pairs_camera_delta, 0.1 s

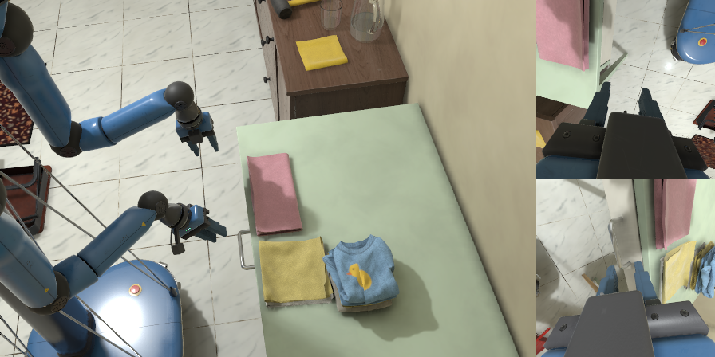R -140 152 1550, 66 38 65, 75 -46 -48, 29. L -179 -88 1624, 22 55 80, -97 23 10, 47. Base. Camera 2172, -5 -58 -81

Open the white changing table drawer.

R: position x=+10 y=+22 z=+33 rotation rx=+0.6 ry=+3.6 rz=-2.6 | L: position x=+0 y=+0 z=+0 | base forward=+0 left=+0 turn_left=+0.0
